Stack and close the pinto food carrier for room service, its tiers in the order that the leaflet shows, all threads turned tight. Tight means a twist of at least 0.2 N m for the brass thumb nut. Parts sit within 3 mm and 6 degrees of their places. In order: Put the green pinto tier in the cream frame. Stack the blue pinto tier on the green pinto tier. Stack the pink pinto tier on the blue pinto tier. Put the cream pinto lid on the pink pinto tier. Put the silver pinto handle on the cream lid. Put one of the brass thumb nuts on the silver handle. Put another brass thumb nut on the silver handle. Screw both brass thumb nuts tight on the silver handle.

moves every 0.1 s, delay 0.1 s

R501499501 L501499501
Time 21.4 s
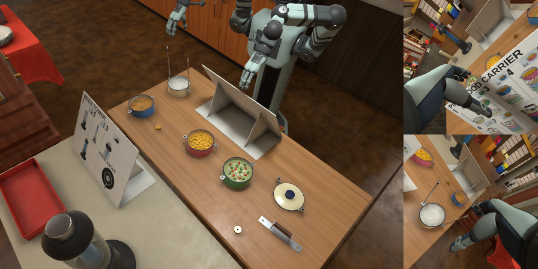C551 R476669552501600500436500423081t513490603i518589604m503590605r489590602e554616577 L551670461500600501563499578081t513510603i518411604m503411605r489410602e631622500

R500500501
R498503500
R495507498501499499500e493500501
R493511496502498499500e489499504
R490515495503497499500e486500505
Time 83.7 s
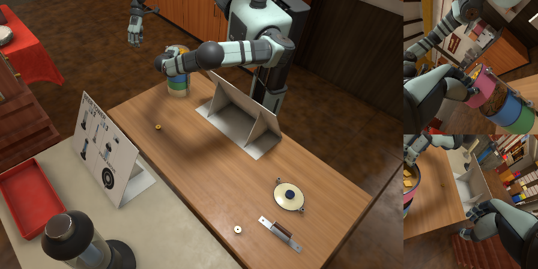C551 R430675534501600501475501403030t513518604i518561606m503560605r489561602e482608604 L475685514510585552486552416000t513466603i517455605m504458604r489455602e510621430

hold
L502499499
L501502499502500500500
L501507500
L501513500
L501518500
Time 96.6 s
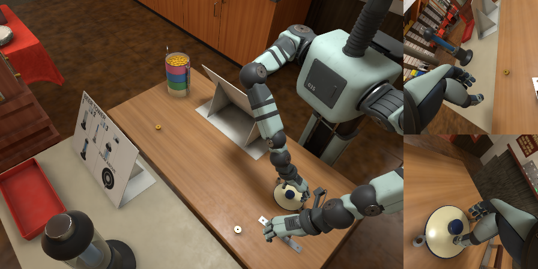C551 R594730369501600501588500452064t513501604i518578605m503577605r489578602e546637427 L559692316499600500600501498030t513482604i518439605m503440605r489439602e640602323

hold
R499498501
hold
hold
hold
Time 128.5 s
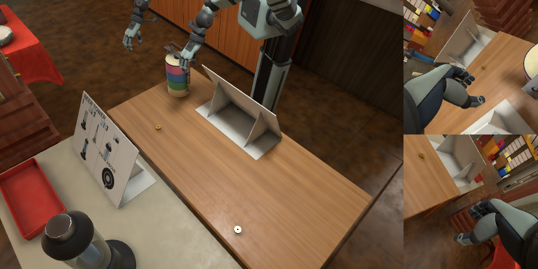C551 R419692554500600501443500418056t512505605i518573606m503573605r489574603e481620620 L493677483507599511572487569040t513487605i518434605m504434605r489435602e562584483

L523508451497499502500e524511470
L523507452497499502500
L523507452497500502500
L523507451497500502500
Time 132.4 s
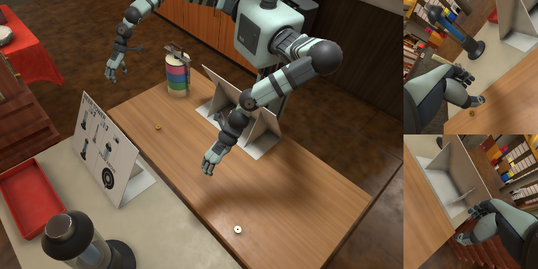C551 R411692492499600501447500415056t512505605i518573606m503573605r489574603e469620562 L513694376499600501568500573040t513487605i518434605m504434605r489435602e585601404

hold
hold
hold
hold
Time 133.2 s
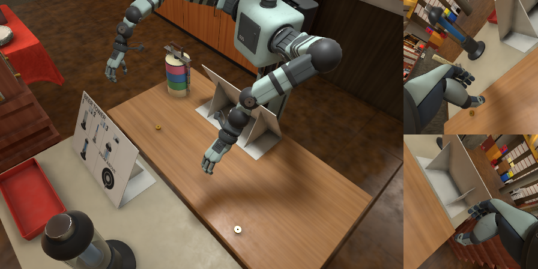C551 R411692491499600501447500415056t512505605i518573606m503573605r489574603e469620561 L513695376499600501568500573040t513487605i518434605m504434605r489435602e585601404

R501512500e500514497 L500512501e497513500
R501519501e500521497 L501519501e497520500
R501523502e499524497 L501522501e497523499
R501524502e499525497 L501523501e496523499
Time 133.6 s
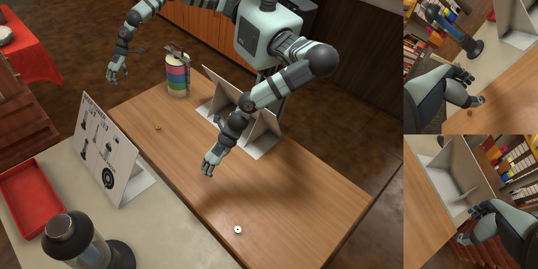C551 R411700491500600501447501415056t512505605i518573606m503573605r489574603e469628561 L513703376499600501568500573040t513487605i518434605m504434605r489435602e584609404

R501521501e500523497 L501521501e497521500
R501515501e500520497 L501515501e499519501
R501505501e500511497 L501505501e499510501
Le498503500
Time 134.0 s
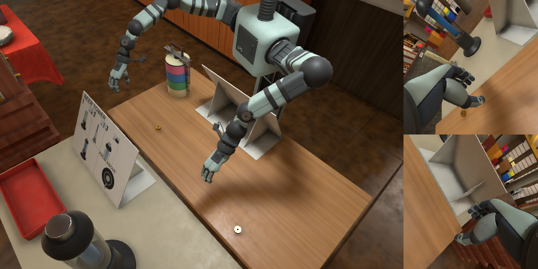C551 R411707491500600501447501415056t512505605i518573606m503573605r489574603e469635561 L513710376499600501568500573040t513487605i518434605m504434605r489435602e585616404

hold
hold
L500500501
hold
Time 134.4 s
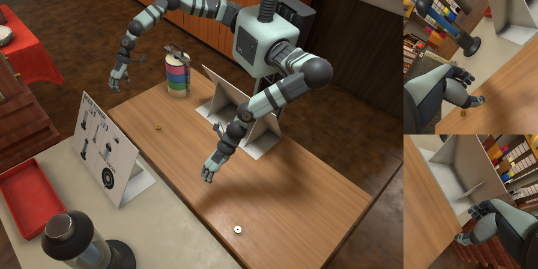C551 R411707491499600501447500415056t512505605i518573606m503573605r489574603e469635561 L513710376499600501568500573040t513487605i518434605m504434605r489435602e584616404

Rt500498500i500502500m500501500r500499499
Rt500494500i500507500m501505500r500487497
Rt500489499i501509500m502510500r501469485
Rt500487499i502513499m502513500r502463465
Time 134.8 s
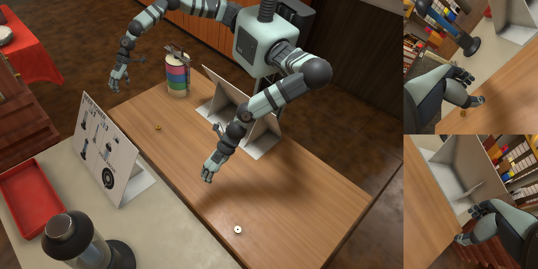C551 R411707491500600501447500415063t512502605i518578606m503576606r489566600e469635561 L513710376499600501568500573040t513487605i518434605m504434605r489435602e584616404

Rt500490499m501511500r502475460
hold
hold
Rr500500495
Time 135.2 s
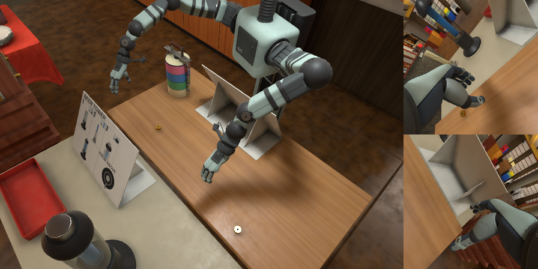C551 R411707491500600501447500415081t512490603i520589604m505589606r492534559e469635561 L513710376499600501568500573040t513487605i518434605m504434605r489435602e584616404

hold
hold
hold
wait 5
R507502496500502500500t500507501i500494501m500497500
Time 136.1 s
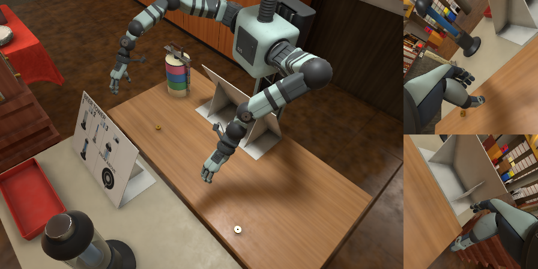C551 R411707491500600501447500415081t512490603i520589604m505589606r492534556e469635561 L513710376499600501568500573040t513487605i518434605m504434605r489435602e584616404

R514506490500505500500t500510501i500491501m500494500
R525511483500509500500t500512501i500489501m500491500
R534515476500512500500t500511500i500490500m500490500
R538517472500514500500t500504500i500496500m500489500
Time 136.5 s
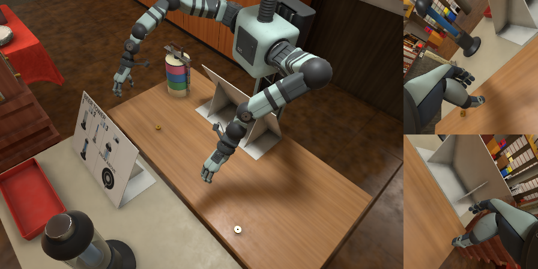C551 R419711485500600501438501421066t513501605i520578606m505582606r492534556e469635558 L513710376499600501568500573040t513487605i518434605m504434605r489435602e584616404

R540518471500514499500t500504500i500496500m500496500
R540518471500514499500i500497500m500496500e503511468
R540519471500515500500t500505500i500499500m500500499r500500499
R540519471499515500500t500510499i500497500m500497499r500500498
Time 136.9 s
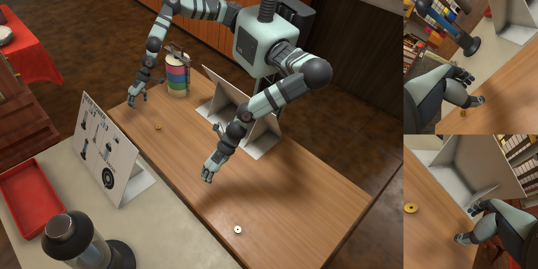C551 R436719472501600501423501437055t513506605i520573606m505574606r492534556e471638545 L513710376499600501568500573040t513487605i518434605m504434605r489435602e584616404

R539518472499514500500t500500499i500499500m500498500r500500499
R532520478500511500500t500497500r500500501
R522522486500508500500r500500501
R511520494
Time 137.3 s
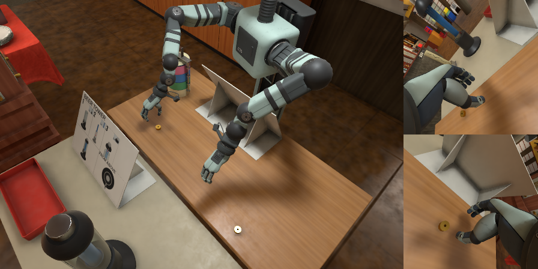C551 R451728460501600501412501452051t513508604i520571606m505572605r492534555e476645529 L513710376499600501568500573040t513487605i518434605m504434605r489435602e584616404

R503514500500501500500
R500506501
R500501501
R501499501
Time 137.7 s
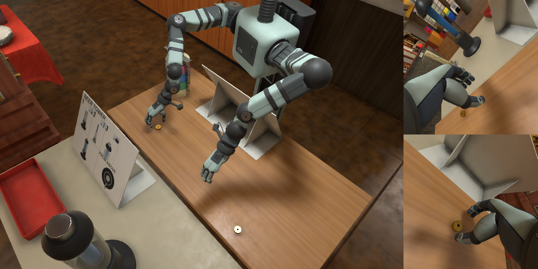C551 R452734459501600501411501455052t512507604i520571606m505572605r492534555e476647527 L513710376499600501568500573040t513487605i518434605m504434605r489435602e584616404

hold
hold
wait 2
R499499502
hold
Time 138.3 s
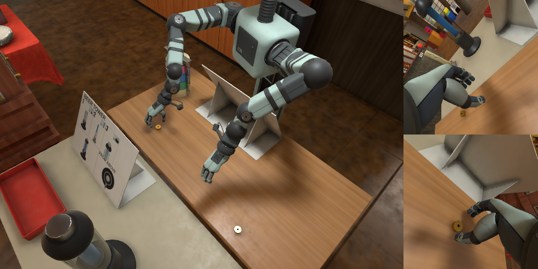C551 R452734459501600501411501454052t512507604i520571606m505572605r492534555e476647528 L513710376499600501568500573040t513487605i518434605m504434605r489435602e584616404

R500499501
hold
hold
R501503502t500504500i500497500m500497500
R502508502t500505500i500496500m500495500
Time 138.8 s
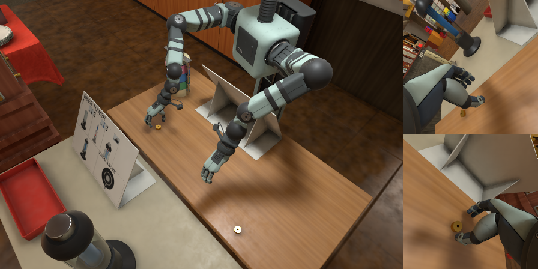C551 R452734459501600501411501454051t513507604i520571606m505571605r492534555e476647528 L513710376499600501568500573040t513487605i518434605m504434605r489435602e584616404

R502514502500501500500t500505500i500496500
R502516502t500505500i500495500m501495500
R501513502t500504500i500495500m501495500
R500508502t500504500i500495500m500495500
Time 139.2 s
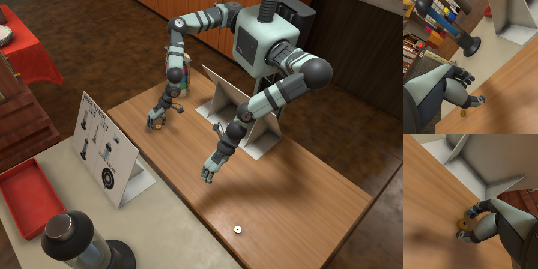C551 R452740459501600501411501455039t513514604i520565606m506565605r492534555e477651526 L513710376499600501568500573040t513487605i518434605m504434605r489435602e584616404

Rt500504500i500494500m500495500
Rt500504500i500494500m500495500
Rt500504500i500494500m500495500
Rt500504500i500494500m500495500
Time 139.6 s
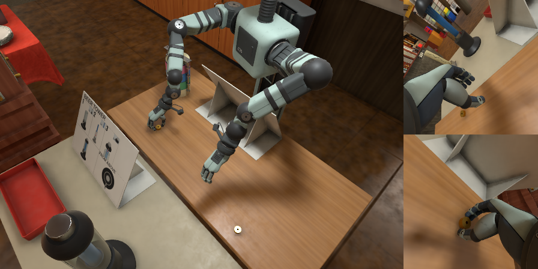C551 R452741460501600501411501455028t513518605i520558606m505559605r492534555e477652526 L513710376499600501568500573040t513487605i518434605m504434605r489435602e584616404

Rt500504500i500494500m500495500
Rt500504500i500494500m500495500
Rt499500500i500498500m500495500
Rm500495500
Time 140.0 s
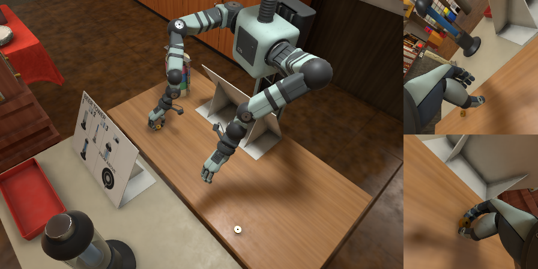C551 R452741460501600501411501455021t513520605i520553606m505553606r492534555e477652526 L513710376499600501568500573040t513487605i518434605m504434605r489435602e584616404

hold
Rt501508499i499495499m500498499
Rt502514497i499492498m500497498r500500497
Rt501512497i499494498
